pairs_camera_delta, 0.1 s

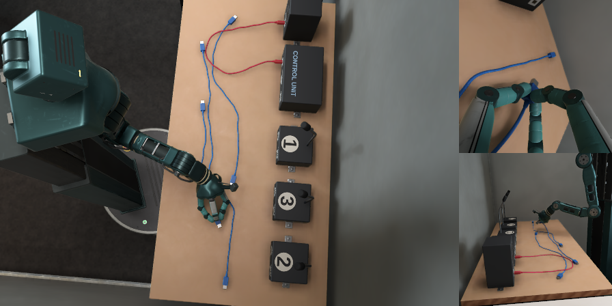R -44 221 1404, 19 92 33, -79 34 -51, 6, tips 0 -16 151, 1 0 143, -14 8 150. Base. Camera 1487, 0 -21 -98

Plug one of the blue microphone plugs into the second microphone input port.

position x=+21 y=+12 z=-5 rotation rx=-0.2 ry=-2.0 rz=-9.7 grip=-6 thumb thumb_x=+0 thumb_y=+19 thumb_z=-11 index index_x=-8 index_y=-5 index_z=-6 middle middle_x=+23 middle_y=-15 middle_z=-17 | base forward=+0 left=+0 turn_left=+0.0
